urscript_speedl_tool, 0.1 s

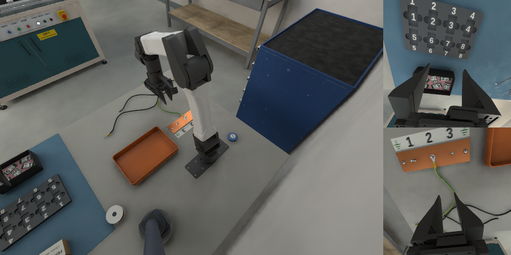R -105 553 530, 7 100 -4, -69 2 -72, 31. L -601 530 129, 3 100 -6, -74 -2 -67, 75. Camera 635, 0 82 57, 100 0 0

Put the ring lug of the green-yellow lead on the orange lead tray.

speedl(in_tool([0.130, -0.098, 0.095, -0.03, -0.01, -0.04]), a=5) # right
rq_move(166) # right
speedl(in_tool([0.000, 0.000, 0.000, 0.00, 0.00, 0.00]), a=5) # left
rq_move(0) # left
